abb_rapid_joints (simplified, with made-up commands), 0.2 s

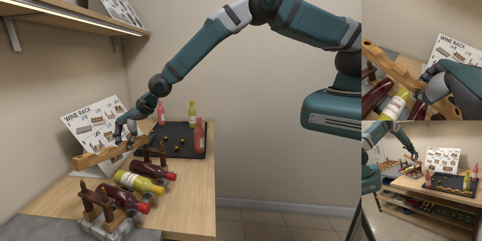R joints -46 58 73 9 30, 544 550 184, -14 29 -95, 92 39 -2, 18, tips 15 31 124, 20 63 125, 4 63 124. Torso joints 772. Base. Camera 3 772 462, 70 -63 -34, -68 -74 -4
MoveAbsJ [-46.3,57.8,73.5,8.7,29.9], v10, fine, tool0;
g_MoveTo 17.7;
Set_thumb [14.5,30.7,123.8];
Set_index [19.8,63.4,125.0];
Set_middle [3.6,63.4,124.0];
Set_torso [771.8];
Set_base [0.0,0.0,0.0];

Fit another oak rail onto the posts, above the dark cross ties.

MoveAbsJ [-46.5,57.7,73.7,8.5,30.2], v10, fine, tool0;
g_MoveTo 2.8;
Set_thumb [17.5,60.8,110.8];
Set_index [19.8,43.3,117.0];
Set_middle [4.2,53.8,120.4];
Set_base [-0.3,0.0,0.0];
